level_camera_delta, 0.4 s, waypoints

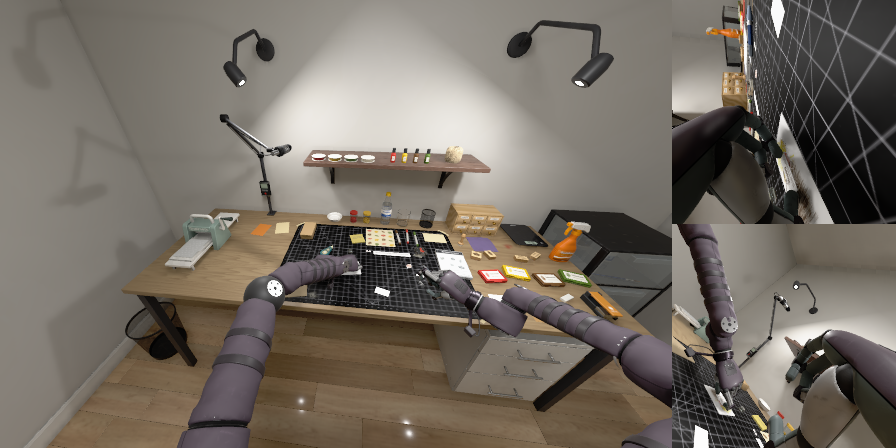R 309 621 558, -48 58 65, -52 -79 32, 27, tips 15 12 122, 15 72 122, 6 35 80, -8 32 70, -22 32 63. L 56 790 823, -4 69 72, -100 0 -5, 24, tips 15 -14 122, 15 -71 122, 7 -35 74, -8 -33 65, -22 -33 58. Camera 792, 0 54 84, 100 0 0

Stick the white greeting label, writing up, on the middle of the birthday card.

R500500500500500500499t500500500i500500500m500500500r500500500l500500500 L500499500500500500504t500503500i500498500m500500500r500500501l500500500
